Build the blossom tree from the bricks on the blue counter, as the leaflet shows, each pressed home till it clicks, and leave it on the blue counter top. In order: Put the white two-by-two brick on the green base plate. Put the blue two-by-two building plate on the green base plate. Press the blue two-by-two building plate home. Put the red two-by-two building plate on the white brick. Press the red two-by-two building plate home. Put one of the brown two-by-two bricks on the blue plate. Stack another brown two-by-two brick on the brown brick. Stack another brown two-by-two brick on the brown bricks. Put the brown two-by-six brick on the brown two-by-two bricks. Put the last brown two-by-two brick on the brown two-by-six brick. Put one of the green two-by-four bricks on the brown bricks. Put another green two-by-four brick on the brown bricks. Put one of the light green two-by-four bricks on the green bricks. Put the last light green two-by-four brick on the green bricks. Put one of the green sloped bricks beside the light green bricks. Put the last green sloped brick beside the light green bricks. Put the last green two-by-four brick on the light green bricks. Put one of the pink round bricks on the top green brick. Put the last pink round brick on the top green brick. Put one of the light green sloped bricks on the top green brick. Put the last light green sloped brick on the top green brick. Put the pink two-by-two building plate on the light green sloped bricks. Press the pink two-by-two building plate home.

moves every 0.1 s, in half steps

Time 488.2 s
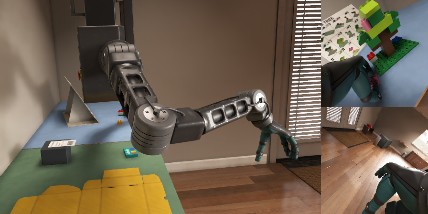C514 R593606491499600500596501527096t515488623i521606624m504606625r487607622e497560429 L445642760499600500599501484016t517475607i517433608m507456568r490460560e423574680

L498398504504542500500m500500497r500499497
L496380505505562497500
L494380506505570497500m500500497r500499498
L494386513504572495500
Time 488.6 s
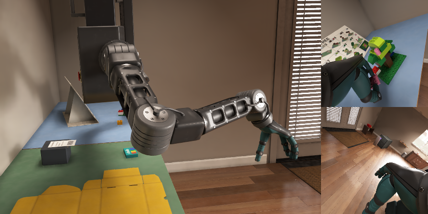C514 R592606491499600500596501527096t515488623i521606624m504606625r487607622e497560429 L445619761501600504586501450016t517475607i517434608m507456565r490458557e405568679

L493392519504572495500
L486396527504572495500m500499499r500499499e438474475
L480400536504572495500e450476479
L474410553503574493500e465476489
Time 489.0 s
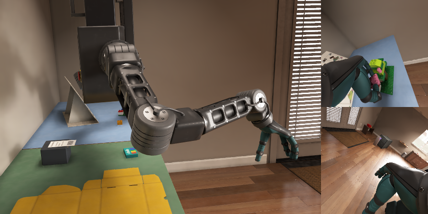C514 R592606490499600500596501527096t515488623i521606624m504606625r487607622e497560429 L443597766506600504551501414016t517475607i517434608m507455563r490457556e393562674

L466428575503574493500e485478502
L463462586503568493500e502478515
L465506582500560493500e514484519
L474538558501544495500e517494516
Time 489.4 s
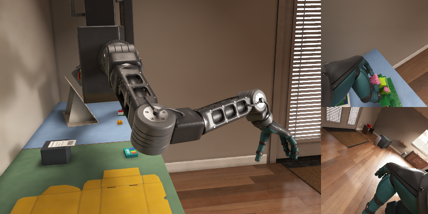C514 R592606491499600500596501527096t515488623i521606624m504606625r487607622e497560429 L436589782512599501506500400016t517475607i517434608m507455563r490457556e392558676

L487546529502524496500e510504505
L497538507
L502522499500502500500
L500506500
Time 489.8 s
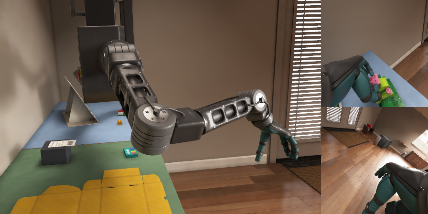C514 R593606490499600500596501527096t515488623i521606624m504606625r487607622e497560429 L434596785514599500495501400016t517475607i517434608m507455563r490457556e393559677

hold
hold
hold
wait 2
L500508500499500503500
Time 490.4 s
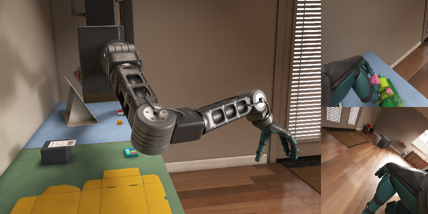C514 R593606491499600500596501527096t515488623i521606624m504606625r487607622e497560429 L434596785514599500495501400016t517475607i517434608m507455563r490457556e393559677

L500518500
L500524500499500503500
L500526500
L499520503
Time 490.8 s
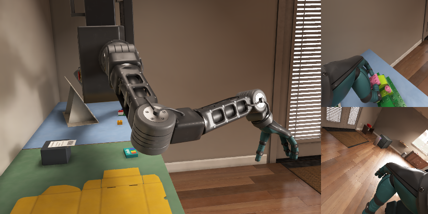C514 R593606491499600500596501527096t515488623i521606624m504606625r487607622e497560429 L434600785512599500495500400016t517475607i517434608m507455563r490457556e394559677

L498514504
L498510504
L498510504
hold
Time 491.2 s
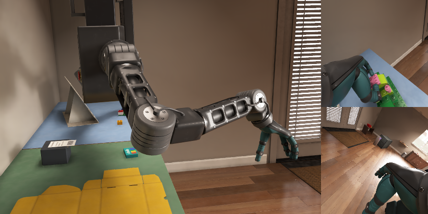C514 R593606491499600500596501527096t515488623i521606624m504606625r487607622e497560429 L434602786512599500495501400016t517475607i517434608m507455563r490457556e394560677

hold
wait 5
L500504500500502500500
L498504501
L499504503
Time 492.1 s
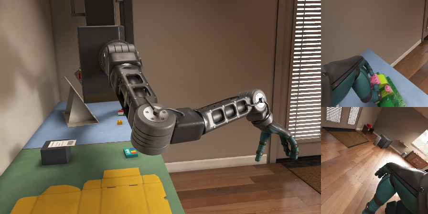C514 R593606491499600500596501527096t515488623i521606624m504606625r487607622e497560429 L434602786512599500494501400016t518475607i517434608m507455563r490457556e395560677

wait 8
Lt499494497i501507497
Lt501500500i500501500
Lt500502500i500498500
Lt499505500i499496500
L499502498t498508501i499492500m500501503r500501502
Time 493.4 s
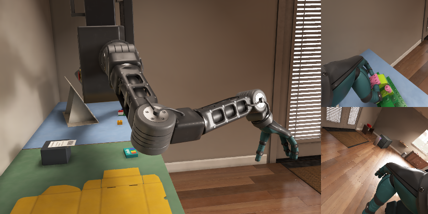C514 R593606491499600500596501527096t515488623i521606624m504606625r487607622e497560429 L434602787512599500494501400020t518478607i517431608m507455563r490457556e395560677

Lt498505499i499493499m500501506r500501505
Lt500501499i500496499m500500506r500501505
Lt500498499m500500506r500501505
L500494500m499500505r500501505
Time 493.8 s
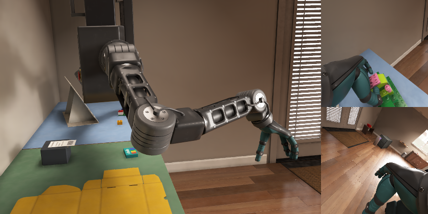C514 R593606491499600500596501527096t515488623i521606624m504606625r487607622e497560429 L434602786512599500494501400026t516482607i516425607m507456570r490458561e395560677

L500484500i500501500r500501504
L500480507m500500502r500501503
L500482519
L499492529m500500501
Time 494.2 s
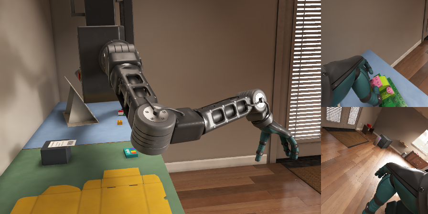C514 R592606491499600500596501527096t515488623i521606624m504606625r487607622e497560429 L434599788512599500494501400025t516481607i517426607m506456574r490460566e396558678

L500498531
L499504522
L499510510
L498514501
